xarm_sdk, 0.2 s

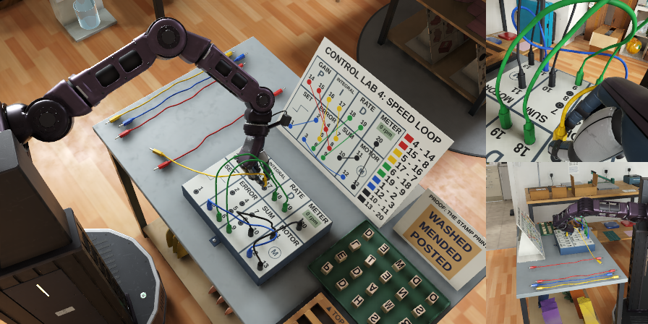R -138 -590 98, -50 -22 -84, -43 90 2, 2, tips 13 28 105, 13 48 106, 6 37 54, -8 36 49, -18 35 44. Base. Camera -690 -292 1170, 49 -21 -85, -39 -92 1
arm.set_servo_cartesian([-138.3, -590.0, 97.6, 178.5, -33.1, -153.8])
arm.set_gripper_position(26)
arm.move_thumb(13.4, 27.8, 104.7)
arm.move_index(13.2, 48.4, 106.1)
arm.move_middle(5.9, 37.4, 54.3)
arm.move_ring(-8.3, 35.7, 48.7)
arm.move_little(-18.5, 34.8, 44.1)
base.move(0.0, 0.0, 0.0)

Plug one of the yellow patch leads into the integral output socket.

arm.set_servo_cartesian([-137.9, -589.1, 91.8, 177.7, -32.3, -153.3])
arm.set_gripper_position(0)
arm.move_thumb(12.8, 34.1, 103.1)
arm.move_index(14.2, 40.8, 103.7)
arm.move_middle(5.9, 37.4, 54.4)
arm.move_ring(-8.4, 35.9, 48.0)
arm.move_little(-17.8, 33.9, 43.8)
